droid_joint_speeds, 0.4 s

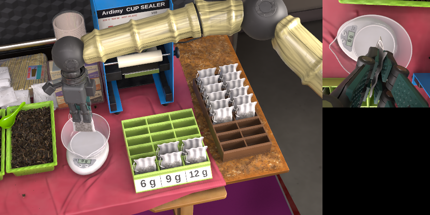R joints 112 20 61 67 117 81 15, 923 -101 153, 0 -1 -100, 42 -91 1, 6. Torso joints 423. Base. Camera 235 640 1274, 34 -58 -74, -87 -48 -2

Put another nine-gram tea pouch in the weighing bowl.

[0.01, 0.02, 0.00, 0.02, 0.00, -0.01, 0.00, 0.96, 0.000, 0.000, 0.000, 0.002]
